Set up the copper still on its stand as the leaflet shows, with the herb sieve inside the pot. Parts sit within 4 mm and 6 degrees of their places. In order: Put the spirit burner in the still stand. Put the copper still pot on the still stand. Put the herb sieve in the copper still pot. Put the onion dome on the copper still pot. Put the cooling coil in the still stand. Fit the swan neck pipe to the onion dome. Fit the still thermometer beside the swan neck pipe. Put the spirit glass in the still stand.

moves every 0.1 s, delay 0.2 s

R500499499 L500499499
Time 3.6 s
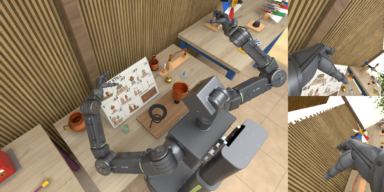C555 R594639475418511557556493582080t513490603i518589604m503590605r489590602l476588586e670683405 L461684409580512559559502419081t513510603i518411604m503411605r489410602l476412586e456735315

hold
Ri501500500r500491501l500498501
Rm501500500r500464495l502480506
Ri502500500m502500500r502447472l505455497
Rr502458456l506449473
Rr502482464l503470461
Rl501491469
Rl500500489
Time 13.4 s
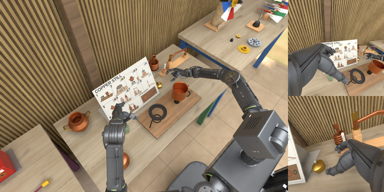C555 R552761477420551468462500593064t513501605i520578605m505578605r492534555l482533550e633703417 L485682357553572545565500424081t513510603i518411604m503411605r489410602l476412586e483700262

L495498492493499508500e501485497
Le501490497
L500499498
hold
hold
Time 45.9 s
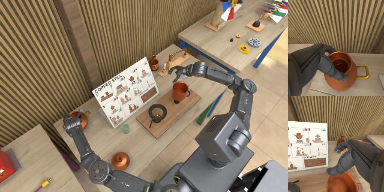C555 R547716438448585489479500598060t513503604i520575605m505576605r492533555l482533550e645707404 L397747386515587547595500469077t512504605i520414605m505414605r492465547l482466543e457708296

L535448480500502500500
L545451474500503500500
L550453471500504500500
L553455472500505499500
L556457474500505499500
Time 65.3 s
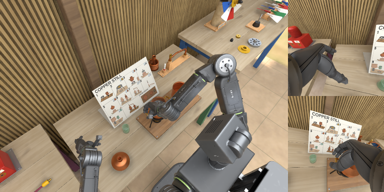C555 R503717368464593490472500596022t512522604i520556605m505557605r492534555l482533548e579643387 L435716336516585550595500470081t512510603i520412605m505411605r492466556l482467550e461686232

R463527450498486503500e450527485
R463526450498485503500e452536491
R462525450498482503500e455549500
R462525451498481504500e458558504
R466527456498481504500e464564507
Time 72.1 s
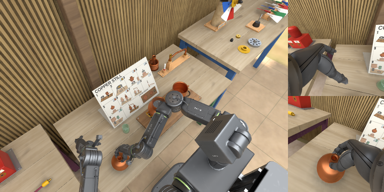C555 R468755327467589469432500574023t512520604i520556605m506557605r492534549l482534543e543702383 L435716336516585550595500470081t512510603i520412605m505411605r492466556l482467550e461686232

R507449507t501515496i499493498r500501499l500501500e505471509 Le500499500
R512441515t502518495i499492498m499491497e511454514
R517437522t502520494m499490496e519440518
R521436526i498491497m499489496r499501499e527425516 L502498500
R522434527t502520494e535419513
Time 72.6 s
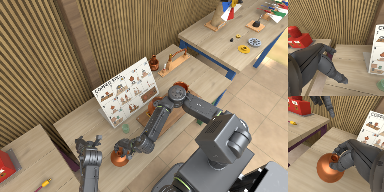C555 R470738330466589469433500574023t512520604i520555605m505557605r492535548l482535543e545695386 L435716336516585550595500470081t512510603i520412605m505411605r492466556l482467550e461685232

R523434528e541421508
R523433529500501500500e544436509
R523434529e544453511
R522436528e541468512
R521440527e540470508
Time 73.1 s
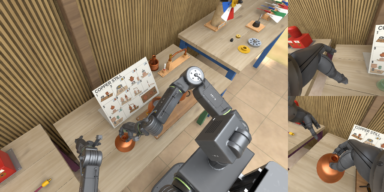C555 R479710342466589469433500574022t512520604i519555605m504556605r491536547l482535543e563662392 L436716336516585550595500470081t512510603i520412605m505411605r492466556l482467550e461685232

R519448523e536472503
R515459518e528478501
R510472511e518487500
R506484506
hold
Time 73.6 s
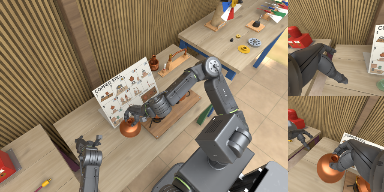C555 R486690350466589469433500574023t512520604i519555605m504556605r491536547l482535543e576652394 L436716336516585550595500470081t512510603i520412605m505411605r492466556l482467550e461685232

R502497501
hold
hold
hold
hold
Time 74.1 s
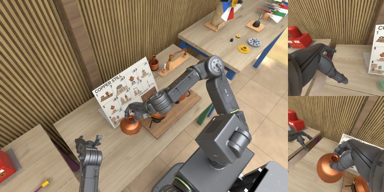C555 R486689351466589469433500574022t512520604i519555605m504556605r491536547l482535543e577651394 L436716336516585550595500470081t512510603i520412605m505411605r492466556l482467550e461686232

R502500500
hold
hold
hold
B500499500
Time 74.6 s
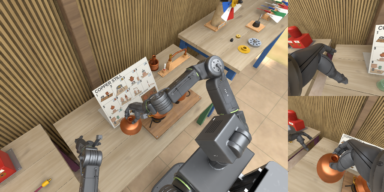C555 R487689351466589469433500574022t512520604i519555605m504556605r491536547l482535543e577651394 L436716336516585550595500470081t512510603i520412605m505411605r492466556l482467550e461686232

R502498500 B501493500
B502480500
B504465500
B506453500
B507445500
R502499501 B508440500
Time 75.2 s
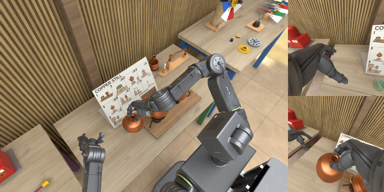C555 R493689358466589470433500574022t512520604i519555605m504556605r491536547l482535543e587652404 L442716343516585551595500470081t512510603i520412605m505411605r492466556l482467550e469685242

B508439500
B507443500
B506450499
B505460499
B504473500
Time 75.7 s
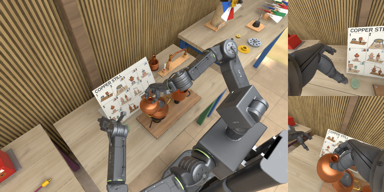C555 R514689383466589469433500574023t512520604i519555605m504556605r491536547l482535543e606651427 L463716368516585550595500470081t512510603i520412605m505411605r492466556l482467550e490686265

B502487500
hold
hold
hold
hold
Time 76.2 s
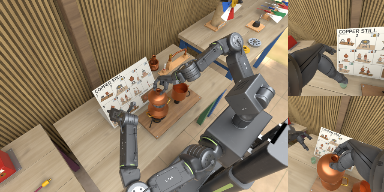C555 R520689390466589469433500575022t512520604i519555605m504556605r491536547l482535543e611651433 L469716375516585550595500470081t512510603i520412605m505411605r492466556l482467550e494686271

hold
R506503506
R509507510501500500500
R513516516
R515522519501500499500
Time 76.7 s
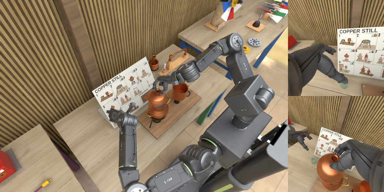C555 R521690391466589470433500575022t512520604i519555605m504556605r491536547l482535543e612652434 L469716375516585550595500470081t512510603i520412605m505411605r492466556l482467550e494686271

R512524516
R508521509
R504514503
R502507500
hold
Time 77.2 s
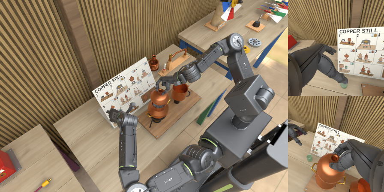C555 R525698397467590470433500575022t512520604i519555605m504556605r491536547l482535543e615657439 L469716375516585550595500470081t512510603i520412605m505411605r492466556l482467550e494686271

hold
hold
hold
hold
Rt501520494r500501500
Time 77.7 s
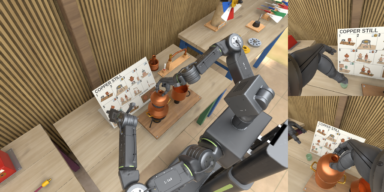C555 R525700397467590470433500575022t512520604i519555605m504556605r491536547l482535543e615657439 L469716375516585550595500470081t512510603i520412605m505411605r492466556l482467550e494686271

hold
R501500499501499500500
R500503499
R500505498
R500506498
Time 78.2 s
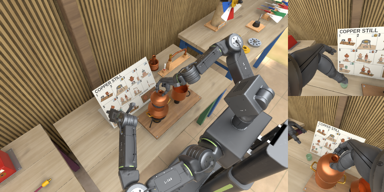C555 R525700396467590471433500574022t511520604i519555605m504556605r491536547l482535543e615657439 L469716375516585550595500470081t512510603i520412605m505411605r492466556l482467550e494686271

R501506499
R501505500
R501505500
R501505500e499500499
R502505500
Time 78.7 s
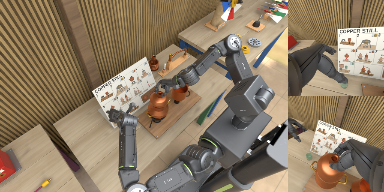C555 R524703396467590471433500574022t511520604i519555605m504556605r491536547l482535543e614658439 L469716375516585550595500470081t512510603i520412605m505411605r492466556l482467550e494686271

R502505500
R501504500
hold
hold
hold
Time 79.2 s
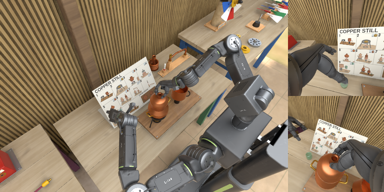C555 R524705396468590471433500574022t511520604i519555605m504556605r491536547l482535543e614658439 L469716375516585550595500470081t512510603i520412605m505411605r492466556l482467550e494686271

R502500500500500501500t501512497i500495499m500494498
Rt500501500i500499500m500499500
Rt500499500i500501500m500501500
R502499500501500500500t500499500i500501500m500501500
R504493502t500498500i500502500m500502500
R507485505t500498500i500503500m500503500
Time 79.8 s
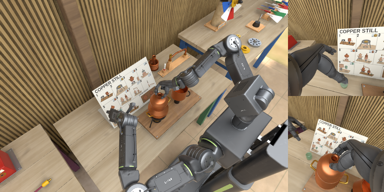C555 R524705396467590471433499574026t511519604i520557605m504558606r491536547l482535543e614659439 L469716375516585550595500470081t512510603i520412605m505411605r492466556l482467550e494686271

R510476513500501500500t500493500i500508500m500508500r500500501l500500501
R513473521499503500500t501492500i500510500m500509500r500498505l500498504
R512483536499506501500t501494500m501507500r500499503l500499503
R509497550499509501500r500499505l501499504e526509514
R507510561500512502500r500499504l501499503e525514515
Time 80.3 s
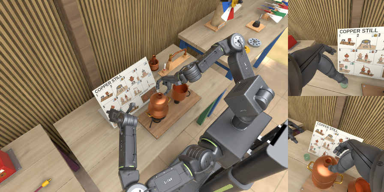C555 R527698402466590472435499576044t512511604i520567605m505568606r491535551l481534546e620657440 L469716375516585550595500470081t512510603i520412605m505411605r492466556l482467550e494686271

R506516565500513502500e523517515
R506518565500514502500e521518514
R506518565500514501500r500500501l500500501e518519512
R505518565500514501500e516518511
R505518566500514501500e514519510
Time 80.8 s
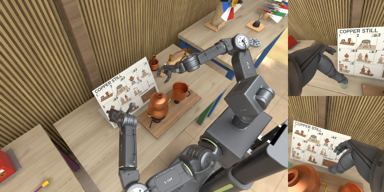C555 R530703428460589478449498586046t512510604i520568605m505569606r491534555l482533549e630664446 L469716375516585550595500470081t512510603i520412605m505411605r492466556l482467550e494686271

R505518566500514502500e512516508
R506519566500514502500
R506518565500514502500
R505518565500514502500
R505518565500514501500
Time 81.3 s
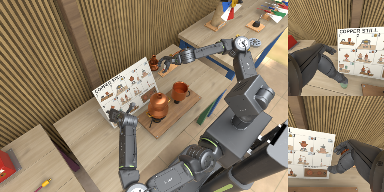C555 R532711455454588485466498594046t512510604i520568605m505569606r491534555l482533550e635671450 L469716375516585550595500470081t512510603i520412605m505411605r492466556l482467550e494686271

R505518565500513501500
R505518565500514502500e493512503
R505517565500514502500
R504517565500514502500
R504517565500514502500
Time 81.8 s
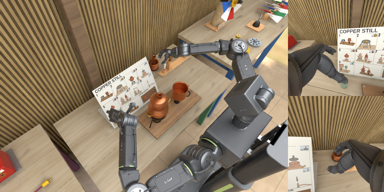C555 R534718482451587493485499599046t512510604i520568605m505569606r491534555l482533550e634677451 L469716375516585550595500470081t512510603i520412605m505411605r492466556l482467550e494686271

R504518565500514502500
R503518564500514502500
R500521556500513502500
R498525546500513502500
R495525529500510502500
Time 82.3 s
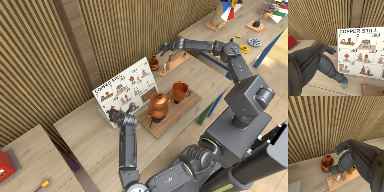C555 R535726508449586502503500600046t512510604i520568605m505569606r491534555l482533550e626684452 L469716375516585550595500470081t512510603i520412605m505411605r492466556l482467550e494686271

R494522514501508501500
R495514504
R497507500e490502497
hold
hold
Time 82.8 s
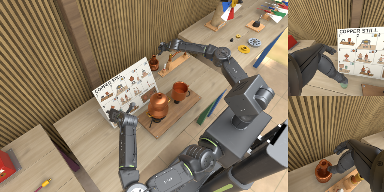C555 R533734516449585507513500599046t512510604i520568605m505569606r491534555l482533550e618689451 L469716375516585550595500470081t512510603i520412605m505411605r492466556l482467550e494686270

hold
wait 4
R501498499
hold
hold
R501499499
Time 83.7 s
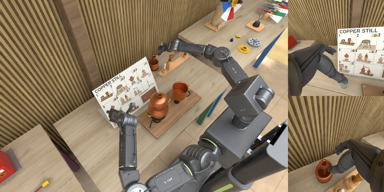C555 R533734516448585507514500599046t512510604i520568605m505569606r491534555l482533550e618689451 L469716375516585550595500470081t512510603i520412605m505411605r492466556l482467550e494686270

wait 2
R498505499
R494510499
R489518499499500500500
R486523499
R485525499
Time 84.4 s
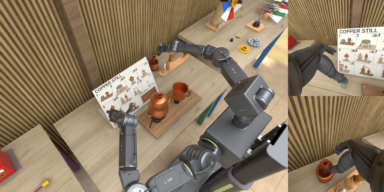C555 R531737516448585507513500599046t512510604i520568605m505569606r491534555l482533550e615690450 L469716375516585550595500470081t512510603i520412605m505411605r492466556l482467550e494686271

R486524499
R489520499
R492516499
R495510499
hold
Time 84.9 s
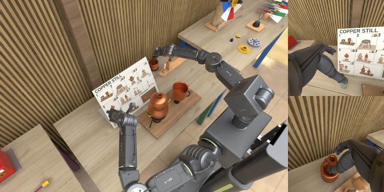C555 R525746516449586506513501599046t512510604i520568605m505569606r491534555l482533550e607697447 L469716375516585550595500470081t512510603i520412605m505411605r492466556l482467550e494686270

hold
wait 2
Rt500505500i500495500m500494499
hold
Rt500505500i500495500m500495500
Rt500504500i500495500m500496500
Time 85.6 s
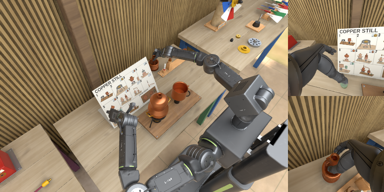C555 R524748516449585507514500599041t512512604i520566605m505566605r491534555l482533550e605698446 L469716375516585550595500470081t512510603i520412605m505411605r492466556l482467550e494686270

Rt500504500i500495500m500496500
Rt500504500i500495500m500495500
Rt500504500i500495500m500495500
Rt500504500i500496500m500495500
R502499499500500501500t500504500m500501500
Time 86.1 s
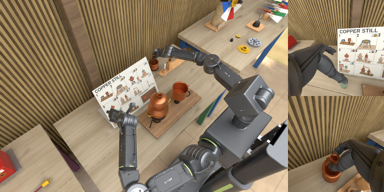C555 R524748516449585507514500599029t512517604i520559605m505559605r491534555l482533550e605698446 L469716375516585550595500470081t512510603i520412605m505411605r492466556l482467550e494686270

Rt501505499m500498499
Rt501512497i499495498m500493497r500500498l501500498
Rt501517495i499491497m499490496
Rt501513497i499493498m499492498r500500498
Rt501514497i499493499r500500498l501500498
Rm500492498r500500498
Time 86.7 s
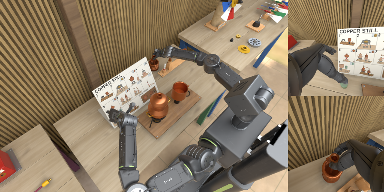C555 R524748516448585507514501599023t513520604i520556605m505557605r492534552l483533547e606698446 L469716375516585550595500470081t512510603i520412605m505411605r492466556l482467550e494686270

Rt501514496i499493498r500500498l500500498
hold
Rt501515496r500500498l500500498
R502498499
R501490499
R502481499r500501498l500501499
R502467496t501516496
R503457489500498500500t502518495i499492498m500491497l500501499e511473505
R505452474500495500500t502520494m500490496r500501499l500501499
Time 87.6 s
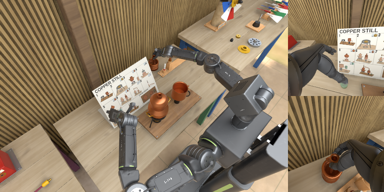C555 R524745516448585507514501599023t512520604i520555605m505557605r492534549l482534544e607696447 L469716375516585550595500470081t512510603i520412605m505411605r492466556l482467550e494686270

R508453459500491500500t503521494i499491498
R511457447500488500500i499491497
R513458442500486500500r500501499
R517459441500485500500
R522458443499484500500e543475503
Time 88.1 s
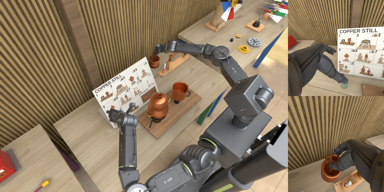C555 R526727503448585502504500600022t512521604i520555605m505557605r492535547l482535543e621683451 L469716375516585550595500470081t512510603i520412605m505411605r492466556l482467550e494686270

R527457446499483500500
R532457448499482500500
R535458450499481500500
R537460450499480500500
R538464448499480500500e545492495
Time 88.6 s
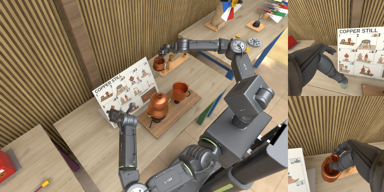C555 R534712483448585492485500599022t512521604i520555605m505557605r492536547l482535543e636675451 L469716375516585550595500470081t512510603i520412605m505411605r492466556l482467550e494686270

R537468445500480500500e543494493
R536474441500480500500e539497493
R534480438500480500500e535500493
R533485436499480499500e531502493
R531490436499480499500e527502493
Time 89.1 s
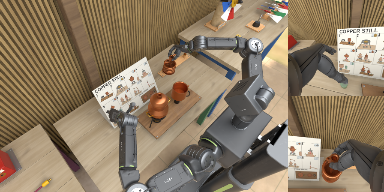C555 R549698458452585478457500590022t512521604i520555605m505557605r492536547l482535543e657672448 L469716375516585550595500470081t512510603i520412605m505411605r492466556l482467550e494686271

R529496439499482499500
R525501445499484500500
R518508461499488500500t504521494m499489496
R511514477
R505512491
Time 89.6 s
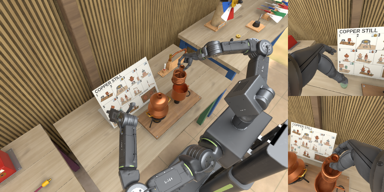C555 R560695436459585467438500578022t512521604i520555605m505557605r492536547l482535543e666673446 L469716375516585550595500470081t512510603i520412605m505411605r492466556l482467550e494686271

R502507497
R501502499
hold
hold
hold
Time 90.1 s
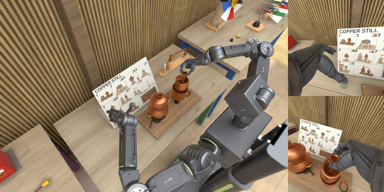C555 R562700430461585464433501574022t513521604i520555605m504557605r492536547l482535543e668676446 L469716375516585550595500470081t512510603i520412605m505411605r492466556l482467550e494686271

hold
R500502498502500499500
R499504497503500499500
R499507497504500498500
R499508497504500498500
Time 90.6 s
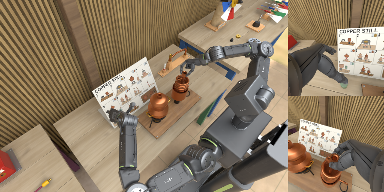C555 R562700430462585465433501574022t513521604i520555605m504557605r492536547l482535543e667676446 L469716375516585550595500470081t512510603i520412605m505411605r492466556l482467550e494686271

R500509498
R501510499
R501513499t501520493
R502517499
R501522499
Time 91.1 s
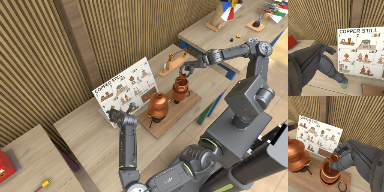C555 R561704429464587468433499574022t513521604i520555605m504557605r492536547l482535543e666676447 L469716375516585550595500470081t512510603i520412605m505411605r492466556l482467550e494686271

R501525500
R501528500e500508502
R501528500
R501523499
R502518499
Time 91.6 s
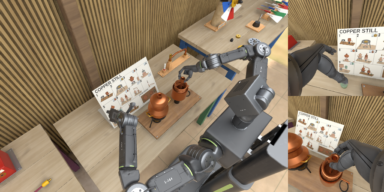C555 R561713429464588468433499574022t512521604i520555605m504557605r492536547l482535543e666679447 L469716375516585550595500470081t512510603i520412605m505411605r492466556l482467550e494686271

R502513499
R501509500
R501505500
hold
hold
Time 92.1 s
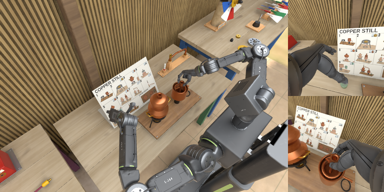C555 R561721429463587468433499574022t512521604i520555605m504557605r492536547l482535543e666682448 L469716375516585550595500470081t512510603i520412605m505411605r492466556l482467550e494686271

hold
R501501500t501510498i499495499m500494498
Rt499500500i499500500m500500501
Rt500499500i500501500m500501500
R501499500t499499500i500502500m500502500
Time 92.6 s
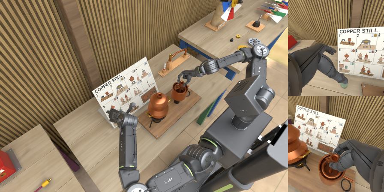C555 R561721429463587468433499574023t513521604i520555605m505557605r492536547l482535543e666682448 L469716375516585550595500470081t512510603i520412605m505411605r492466556l482467550e494686271

R504493502t499499500i500502500m500502500
R508484506t499498500i500503500m500503500
R513476515501500501500t500494500i500508500m500508500r500499503l500500502
R516472525502501501500l500499503
R517481541505502501500t501497500m500504499r500498504l500498505
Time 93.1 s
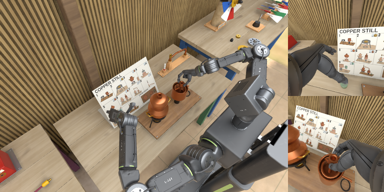C555 R563719430463587468433499574030t512517604i520559605m505560606r492536547l482535543e669682447 L469716375516585550595500470081t512510603i520412605m505411605r492466556l482467550e494686271

R516493555507503501500r500499504
R515502564509503501500m501500500l500500502
R515507568510503502500r500501503l501500501
R515509570511503502500r500500502l501500501e514509494
R515509570511504502500l500500501
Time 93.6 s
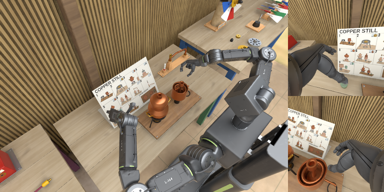C555 R569714450462589476435492576040t513512604i520565605m505566605r492534553l481533548e677686444 L469716375516585550595500470081t512510603i520412605m505411605r492466556l482467550e494686271

R515509570511504502500r500499501l500500501
R515509570511504501500l500500501
R515510570511504501500
R515510570511504502500
R515509570511504502500
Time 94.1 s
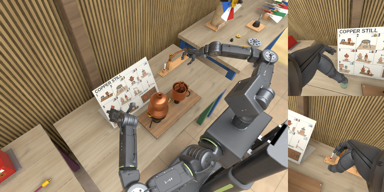C555 R575718479459591491439480576040t513513604i520565605m506566606r492534555l482533550e679689443 L469716375516585550595500470081t512510603i520412605m505411605r492466556l482467550e494686271

R515509570511504502500
R515509570511504502500e483500509
R514510569511504502500e478499511
R511514564511504502500
R507519555511504501500
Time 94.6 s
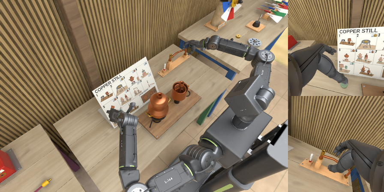C555 R581722508457590505443468575040t513513604i520565605m506566606r492534555l482533550e675690446 L469716375516585550595500470081t512510603i520412605m505411605r492466556l482467550e494686271

R502523538509504501500
R497522521507503501500
R496516508
hold
hold
